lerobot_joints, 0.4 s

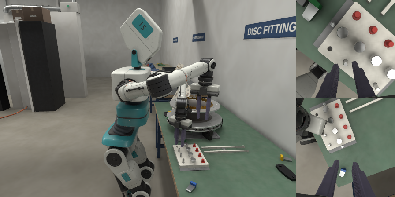R joints 116 52 -97 100 -72 100 -20, 444 -260 313, 0 0 -100, 93 -36 0, 30. L joints 94 -12 -111 85 97 -69 -27, 345 -123 77, 0 1 -100, 85 -53 0, 30. Torso joints 343. Base. Camera 283 -1162 665, -12 95 -28, 99 12 -1
{"right_j1.pos": 115.5, "right_j2.pos": 51.6, "right_j3.pos": -97.2, "right_j4.pos": 100.4, "right_j5.pos": -72.0, "right_j6.pos": 99.9, "right_j7.pos": -19.7, "right_grip.pos": 23, "left_j1.pos": 94.4, "left_j2.pos": -12.5, "left_j3.pos": -111.0, "left_j4.pos": 84.5, "left_j5.pos": 96.8, "left_j6.pos": -69.0, "left_j7.pos": -27.2, "left_grip.pos": 24, "t1.pos": 342.7, "forward.pos": 0.0, "left.pos": 0.0, "turn_left.pos": 0.0}

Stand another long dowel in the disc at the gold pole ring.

{"right_j1.pos": 115.5, "right_j2.pos": 51.6, "right_j3.pos": -97.2, "right_j4.pos": 100.4, "right_j5.pos": -72.0, "right_j6.pos": 99.9, "right_j7.pos": -19.7, "right_grip.pos": 23, "left_j1.pos": 92.6, "left_j2.pos": -12.9, "left_j3.pos": -112.4, "left_j4.pos": 83.7, "left_j5.pos": 95.2, "left_j6.pos": -67.8, "left_j7.pos": -27.1, "left_grip.pos": 24, "t1.pos": 342.7, "forward.pos": 0.0, "left.pos": -0.1, "turn_left.pos": 0.0}
